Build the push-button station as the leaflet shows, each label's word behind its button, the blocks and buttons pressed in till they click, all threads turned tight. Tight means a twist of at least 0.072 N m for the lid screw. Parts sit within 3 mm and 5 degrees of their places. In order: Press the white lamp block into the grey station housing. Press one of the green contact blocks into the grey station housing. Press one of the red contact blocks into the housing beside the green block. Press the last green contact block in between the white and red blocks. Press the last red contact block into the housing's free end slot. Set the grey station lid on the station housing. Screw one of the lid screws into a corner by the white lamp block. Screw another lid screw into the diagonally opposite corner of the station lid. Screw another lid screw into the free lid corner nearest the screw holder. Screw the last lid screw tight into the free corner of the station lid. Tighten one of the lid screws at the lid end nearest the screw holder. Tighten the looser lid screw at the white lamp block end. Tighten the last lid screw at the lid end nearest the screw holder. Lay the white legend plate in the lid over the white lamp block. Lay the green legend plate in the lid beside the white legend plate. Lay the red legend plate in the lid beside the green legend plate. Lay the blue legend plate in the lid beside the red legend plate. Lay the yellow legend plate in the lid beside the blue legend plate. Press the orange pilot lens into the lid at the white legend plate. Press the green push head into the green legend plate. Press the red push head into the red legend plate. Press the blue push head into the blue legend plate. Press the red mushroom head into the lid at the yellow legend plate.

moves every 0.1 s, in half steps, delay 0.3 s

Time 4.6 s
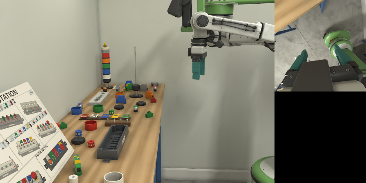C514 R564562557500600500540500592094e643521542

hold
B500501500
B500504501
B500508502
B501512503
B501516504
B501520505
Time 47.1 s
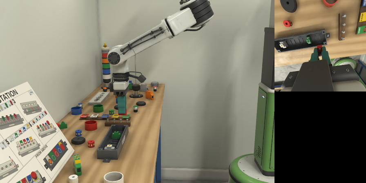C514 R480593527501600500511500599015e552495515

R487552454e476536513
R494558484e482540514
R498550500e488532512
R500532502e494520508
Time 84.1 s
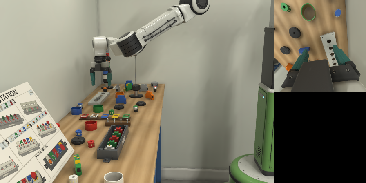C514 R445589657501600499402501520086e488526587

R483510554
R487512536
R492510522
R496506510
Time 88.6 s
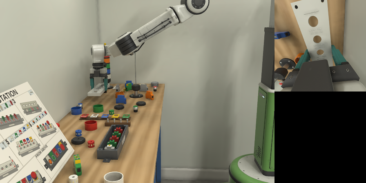C514 R441598672499600500401499512072e487528597

R528488383
R528492383e552510403
R526494383
R526496383
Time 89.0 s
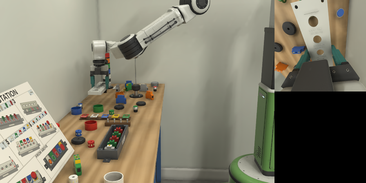C514 R446593647499600500401499512072e495530573

R525494381
R526496383e566494423
R526496385e568494429
R526498385e569488433
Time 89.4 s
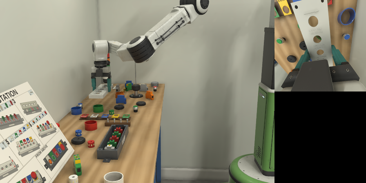C514 R452591619499600500401499512072e507530553

R526498383e571484436
R526498383e571482442
R526498385e569480449
R526498385e567480455
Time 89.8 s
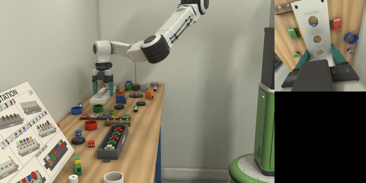C514 R457591594500600500401500512072e523528538

R526500385500498500500
R526502383
R526502385
R526502385e556482477
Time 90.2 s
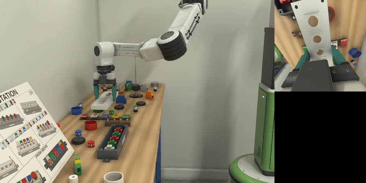C514 R462591568500600500401500512072e538523528

R526502385
R526504383
R526506385
R524510395e528490491
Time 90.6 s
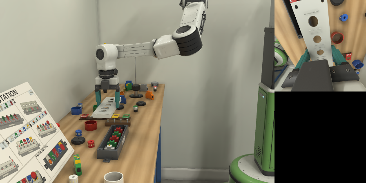C514 R467592546500600500401500512072e550519522

R520510406
R516512424
R515514440
R509516460
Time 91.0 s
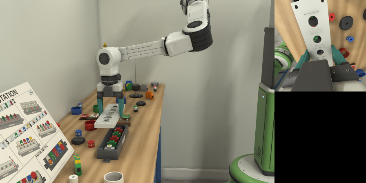C514 R472594522500600501401500511072e556516520

R506516478
R502510492
hold
hold
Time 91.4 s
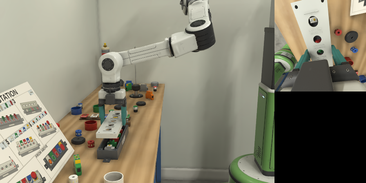C514 R475597511500600500401500511072e557515520

hold
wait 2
R500514500
R500528502
R500532502
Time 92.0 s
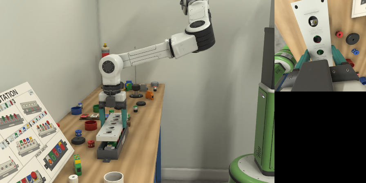C514 R475598510500600500401500511072e557516520

R500528500
R500522502
R500514502
R500508500
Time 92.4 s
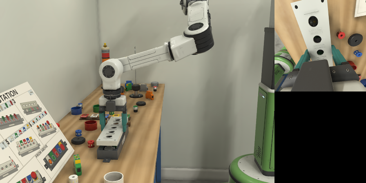C514 R475605510500600500401500511072e556519521

R500504500
R500502500500500500500
hold
hold
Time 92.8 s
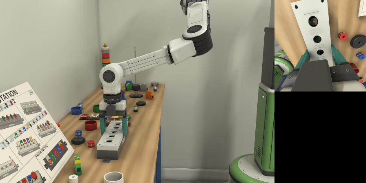C514 R475607510500600500401500512072e555520522

R500504500500500500510
hold
hold
hold
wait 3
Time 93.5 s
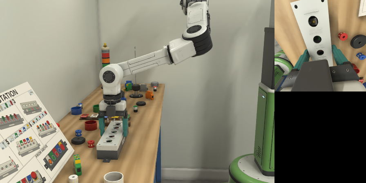C514 R475608510500600500401500512082e555520522

hold
R502478500500500500460e508496498
R500456504500496500460
R496442516500480500460
R493442532500460500500
R489454554500436500460
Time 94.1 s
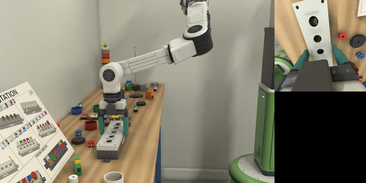C514 R475601511500600500400500509081e556519521

R486468570500420500460
R484482578502412500460e492540518
R484488576502408500500e489552526
R486494576500406500500
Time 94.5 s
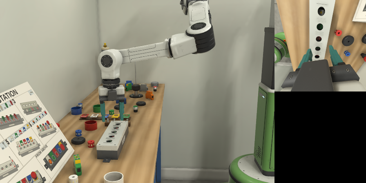C514 R472593521500600499406500467050e557519521

R486498574500406500500
R484502576500406500500
R484504578500408498500e475558545
R484506578500416500500e475558549
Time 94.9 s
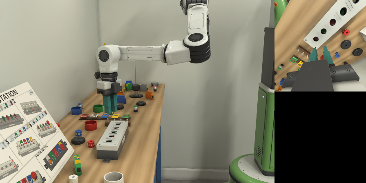C514 R469591538500600500448500414019e555530527

R484510574500428500500e475538535
R485516564500448500500e474514519
R489522552500468500500e480512516
R493524534500484500500
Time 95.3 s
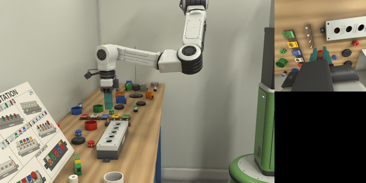C514 R466593555500600500508500400019e549541536

R496524518
R500514506
hold
hold
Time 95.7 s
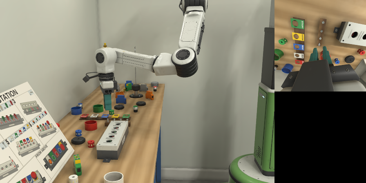C514 R464598563501600500523500403019e546543539

hold
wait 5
R498514502
R496528502
R496532502
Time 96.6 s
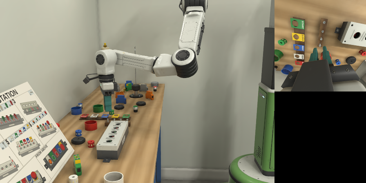C514 R464598563500600500523500403019e546543539

R498530500
R500524500
R500516500500500502500
R500512500
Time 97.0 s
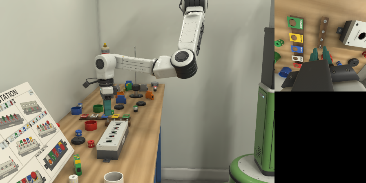C514 R463605563501600500523500403019e546545541

R500514500
R500512500
R500506500
R500502500
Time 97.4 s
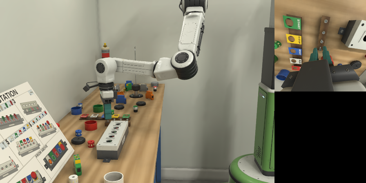C514 R463609563500600500523500403019e546546542

hold
R500500502500500500481
hold
hold
hold
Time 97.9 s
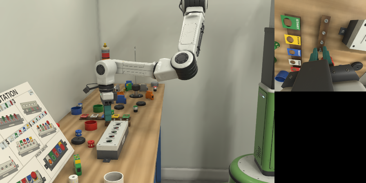C514 R463609563500600500523500403019e546546542

hold
hold
hold
hold
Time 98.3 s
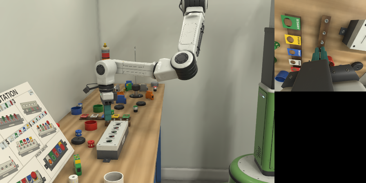C514 R463609563500600500523500403007e546546542

R500480500
R500458498
R502440496500494500500
R502430490500484500500
R507432466500462500500e506480480
R513440440500440498500e515468468
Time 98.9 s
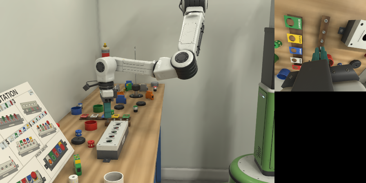C514 R463602563499600500525500403007e546544540

R514458424502426498500e519460462
R514474420500420500500e524478477
R514484422500416500500e524492489
R514488424500416500500e522488486
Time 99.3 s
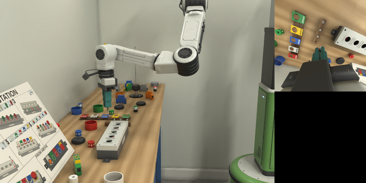C514 R465590554500600500555500416007e549538534

R512490424500414500500e518494492
R514494428500414500500
R514498430498414500500
R514498428498412500500e508492492
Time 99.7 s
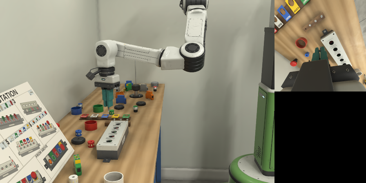C514 R468586536500600500594500465008e554536531

R512498426500412500500e506486488
R512498426500414500500
R514500428500414500500
R514500424498416500500
